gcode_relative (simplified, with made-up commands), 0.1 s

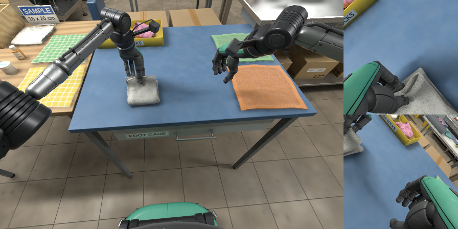R 521 -218 919, 0 0 -100, 94 34 0, 32, tips 15 24 124, 21 70 125, 4 70 125, -13 71 122, -27 72 109. L 600 61 848, -46 -7 -88, -89 5 46, 0, tips 15 -39 125, 22 -54 127, 4 -52 126, -13 -47 121, -28 -49 109. Base. Head -5 47. Camera 132 -20 1268, 57 -5 -82, -8 -100 0

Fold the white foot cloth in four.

T1 G91 G1 X0.0 Y0.0 Z0.0 A0.0 B0.0 C0.0 S31.6
T2 G91 G1 X1.0 Y0.2 Z-2.1 A0.0 B0.7 C-0.1 S0.0
